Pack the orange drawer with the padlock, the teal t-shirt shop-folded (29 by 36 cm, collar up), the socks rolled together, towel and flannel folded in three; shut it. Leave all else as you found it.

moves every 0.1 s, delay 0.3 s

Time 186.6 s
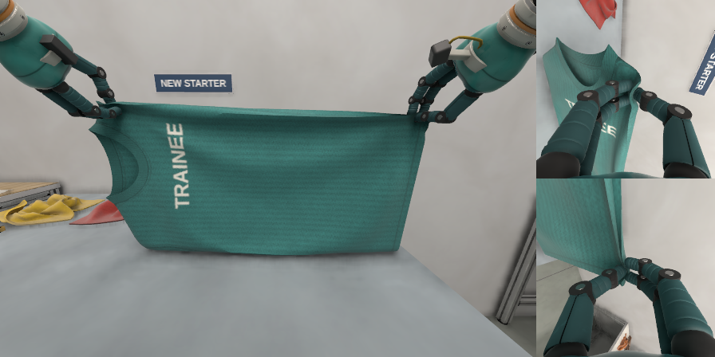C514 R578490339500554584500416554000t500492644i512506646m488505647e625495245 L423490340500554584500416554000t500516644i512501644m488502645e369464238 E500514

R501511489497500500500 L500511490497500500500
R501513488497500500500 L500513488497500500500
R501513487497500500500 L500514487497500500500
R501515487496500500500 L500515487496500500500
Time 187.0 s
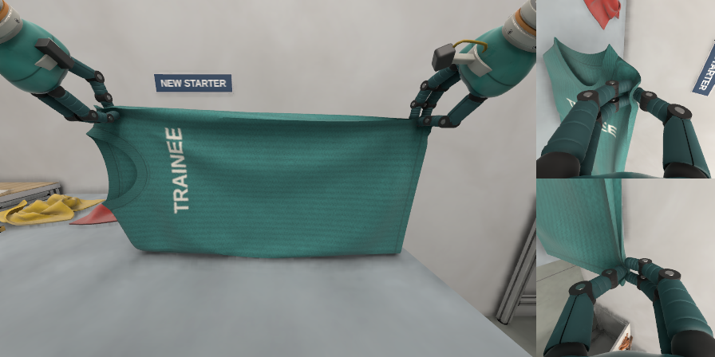C514 R578494336500556583500417556000t500492644i512506646m488505647e626496242 L423494337500556583500417556000t500516644i512501644m488502645e368464237 E500514

R501515487496500500500 L500514488496500500500
R501515487497500500500 L500514488497500500500
R500514487497500500500 L500515487497500500500
R500514487496500500500 L500514487496500500500
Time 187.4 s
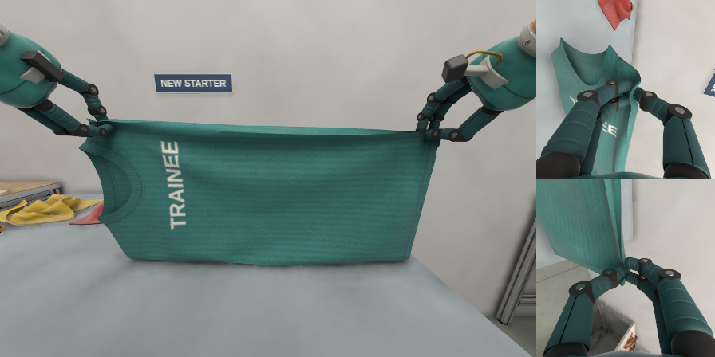C514 R578501330500561580500420561000t500492644i512506646m488505647e628497238 L423501330500561580500420561000t500516644i512501644m488502645e367464234 E500514

R501514487496500500500 L500514487496500500500
R501514488497500500500 L500515487497500500500
R501514487497500500500 L500514488497500500500
R500515487497500500500 L500514488496500500500
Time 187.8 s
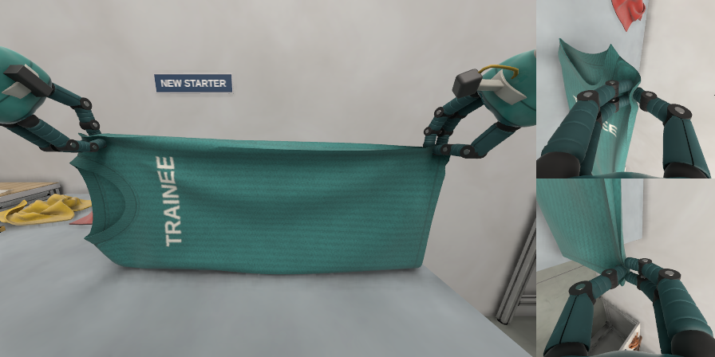C514 R578507324500564577501423564000t500492644i512506646m488505647e630499234 L423507325500564577500423564000t500516644i512501644m488502645e366464232 E500514

R500515487496500500500 L500514487496500500500
R500515488 L500515487497500500500
R501514487497500499500 L500515487498500500500
R501514487497500500500 L499515488498500500500
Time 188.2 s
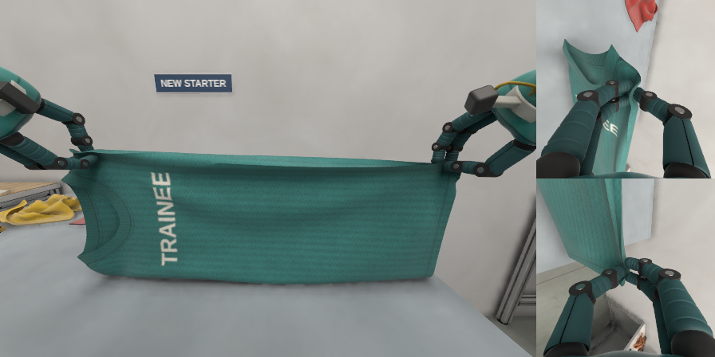C514 R578513319500568574501427568000t500492644i512506646m488505646e631500230 L423513319500568573500427568000t500516643i512501644m488502645e365465230 E500514

R500515487497500500500 L499515488497500500500
R500515487497500500500 L500514488497500500500
R501514488 L500514487497500500500
R500514488498500500500 L500515487
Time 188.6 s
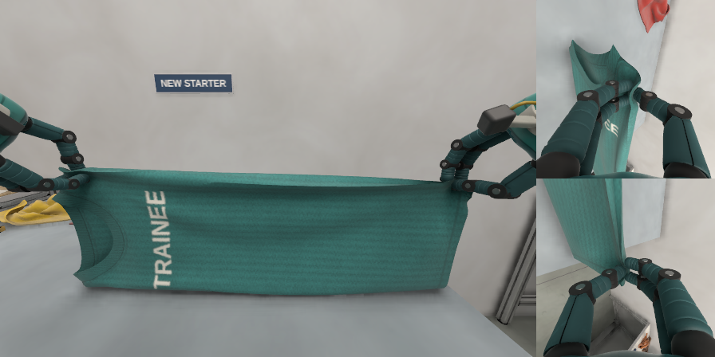C514 R578521312500571570500430571000t500492644i512506646m488505646e632502226 L423521313500571570500430571000t500516643i512501644m488502645e364465227 E500514

R500515487497500500500 L500515487497500500500
R501515487497500500500 L500515488497500500500e500499498
R501515488497500500500 L500515488497499500500
R500515487 L500514487498500500500
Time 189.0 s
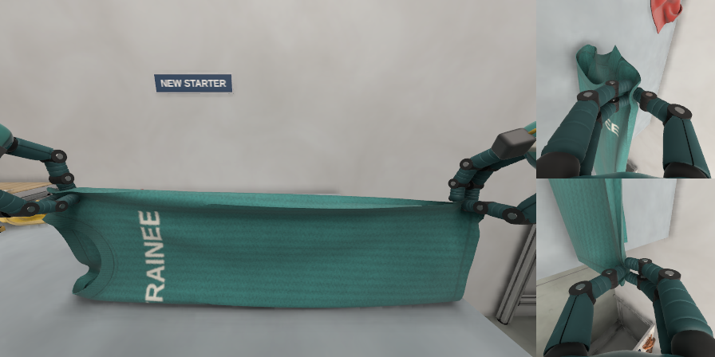C514 R578526307500573568500432573000t500492644i512506646m488505646e633504221 L423526308501573568501432573000t500516643i512501644m488502645e363466226 E500514

R500516487497500500500 L500516487497500500500
R500514488497500500500 L500514488497500500500
R500514488497500500500 L500514487497500500500
R500515487 L500515487498500500500
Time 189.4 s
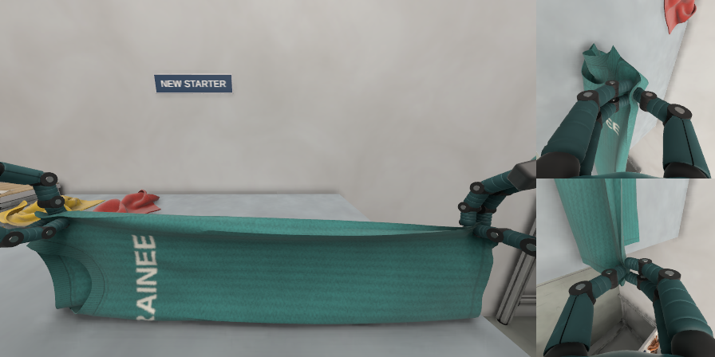C514 R578534301500576565500435576000t500492644i512506646m488505646e634506217 L423534302500576565500435576000t500516643i512501644m488502645e363467225 E500514

R501515487498500500500 L500515487498500500500
R501515487497500500500 L500514487497500500500
R500514487497500499500 L500514488497500500500
R500514487497500499500 L500515488497500500500
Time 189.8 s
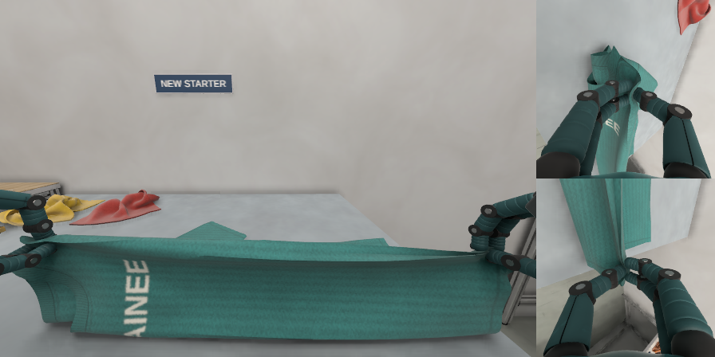C514 R578540296500578562500438578000t500492644i512506646m488505646e634507212 L423540297500578562501438578000t500516643i512501644m488502645e362469223 E500514

R500514487497500500500e502500492 L500515487e498510496
R500514488e502500492 L500514488498500500500e496522490
R501514488498500500500e501501491 L500514488497500500500e496531486
R501513488497500500500 L500513488497500500500e497533484
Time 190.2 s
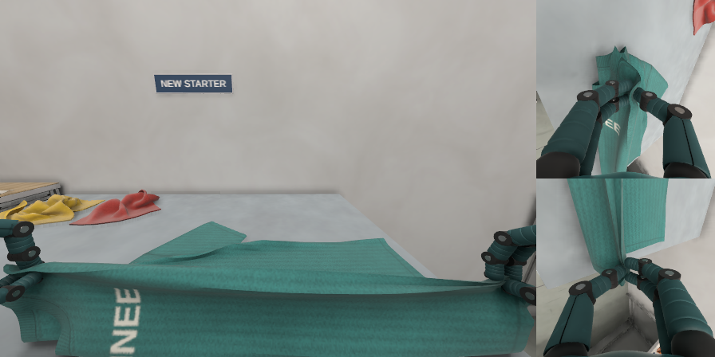C514 R578546290500581559500441581000t500492644i512506646m488505646e635508208 L423546291500581559501441581000t500516643i512501644m488502644e362472222 E500514

R500513488497500500500 L499513488498500500500e498534480
R500515487497501500500 L499514488498500500500e500534480
R500513489498500500500 L499512489498500500500e502530482
R500510491498500500500 L500510491498500500500e502522487
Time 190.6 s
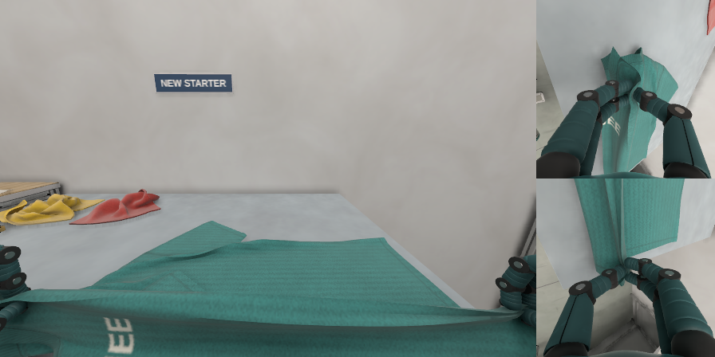C514 R578552285500583556500444583000t500492644i512506646m488505646e635508204 L423552285501583556501444583000t500516643i512501644m488502644e360486215 E500514

R500507494 L499507494e503514492
R500504496499500500500 L500504497
hold
L500500500499499500500
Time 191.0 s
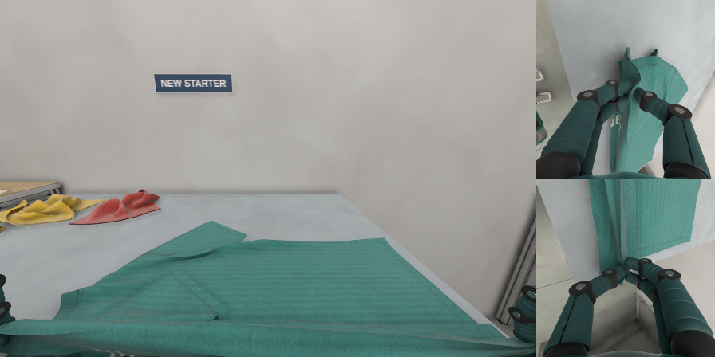C514 R578557281500584554501446584000t500492644i512506646m488505646e635509201 L423557281501584554501446584000t500516643i512501644m488502644e361495209 E500514

L500500500
L500500500500500500500
hold
hold
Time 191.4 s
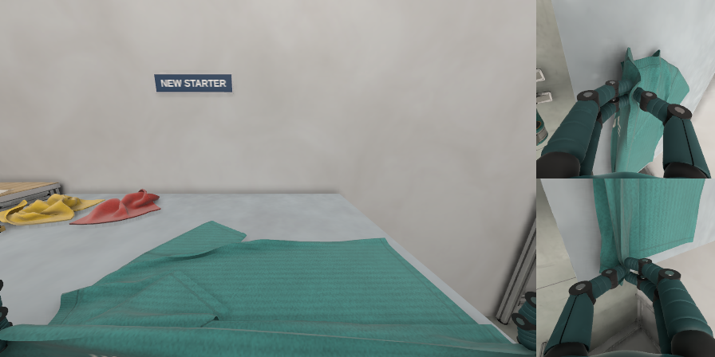C514 R578557280500585553501447585000t500492645i512506646m488505646e635509201 L423557281500585553500447585000t500516643i512501644m488502644e361496209 E500514

hold
E500501
E500515
E500541
E500571
E500588
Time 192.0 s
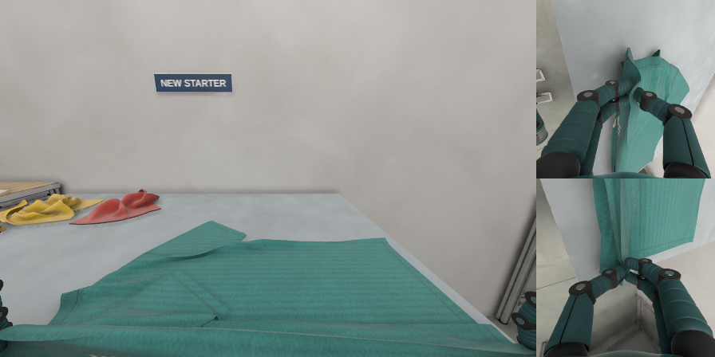C514 R578557280500585553501447585000t500492645i512506645m488505646e635509201 L423557281500585553500447585000t500516643i512501644m488502644e361496209 E500514

E500584
E500559
hold
hold
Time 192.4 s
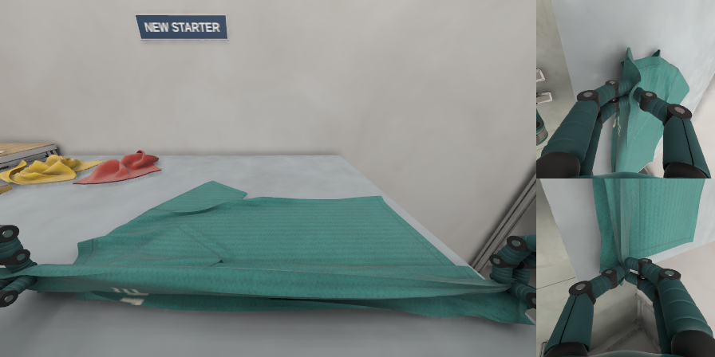C531 R578549281500585553501447585000t500492644i512506645m488505646e635501202 L423549282500585553500447585000t500516643i512501644m488502644e361488210 E500531

hold
hold
hold
hold
